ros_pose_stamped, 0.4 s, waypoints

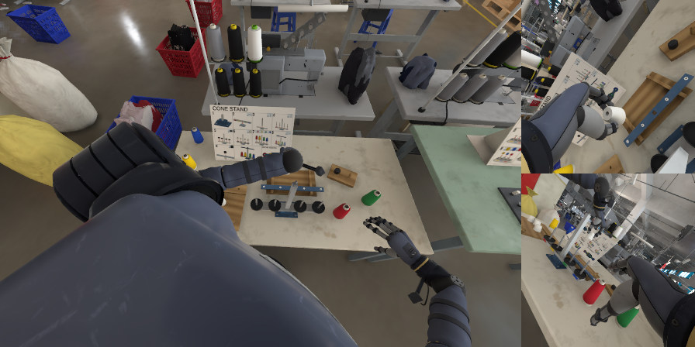R 493 -154 167, 12 59 -80, 20 77 60, 96, tips 15 -12 123, 21 106 124, 4 106 125, -13 107 122, -28 104 102. L 480 257 216, -6 12 -99, -90 -44 0, 28, tips 15 -24 124, 23 -68 125, 7 -67 125, -10 -43 56, -22 -42 51. Base. Head 44 60. Camera 99 47 889, 36 35 -87, 70 -72 0
right_pose: {position: {x: 0.4932, y: -0.1535, z: 0.1668}, orientation: {x: 0.116, y: 0.942, z: 0.315, w: 0.024}}
right_gripper: {position: 0.0960}
right_thumb: {thumb_x: 0.0150, thumb_y: -0.0120, thumb_z: 0.1231}
right_index: {index_x: 0.0211, index_y: 0.1057, index_z: 0.1242}
right_middle: {middle_x: 0.0040, middle_y: 0.1063, middle_z: 0.1253}
right_ring: {ring_x: -0.0125, ring_y: 0.1067, ring_z: 0.1216}
right_little: {little_x: -0.0281, little_y: 0.1044, little_z: 0.1022}
left_pose: {position: {x: 0.4804, y: 0.2566, z: 0.2157}, orientation: {x: -0.845, y: 0.530, z: 0.060, w: 0.035}}
left_gripper: {position: 0.0284}
left_thumb: {thumb_x: 0.0150, thumb_y: -0.0243, thumb_z: 0.1244}
left_index: {index_x: 0.0233, index_y: -0.0682, index_z: 0.1254}
left_middle: {middle_x: 0.0065, middle_y: -0.0671, middle_z: 0.1249}
left_ring: {ring_x: -0.0101, ring_y: -0.0432, ring_z: 0.0559}
left_little: {little_x: -0.0218, little_y: -0.0416, little_z: 0.0506}
base: {forward: 0.0000, left: 0.0000, turn_left: 0.000}
head: {pan: 0.769, tilt: 1.048}

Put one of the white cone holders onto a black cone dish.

right_pose: {position: {x: 0.4933, y: -0.1535, z: 0.1678}, orientation: {x: 0.116, y: 0.942, z: 0.315, w: 0.024}}
left_pose: {position: {x: 0.4718, y: 0.1648, z: 0.2157}, orientation: {x: -0.844, y: 0.532, z: 0.059, w: 0.035}}
left_gripper: {position: 0.0139}
left_thumb: {thumb_x: 0.0160, thumb_y: -0.0354, thumb_z: 0.1219}
left_index: {index_x: 0.0225, index_y: -0.0623, index_z: 0.1241}
left_middle: {middle_x: 0.0064, middle_y: -0.0633, middle_z: 0.1237}
left_ring: {ring_x: -0.0104, ring_y: -0.0426, ring_z: 0.0561}
left_little: {little_x: -0.0213, little_y: -0.0412, little_z: 0.0515}
base: {forward: -0.0002, left: 0.0001, turn_left: 0.000}
head: {pan: 0.767, tilt: 1.047}
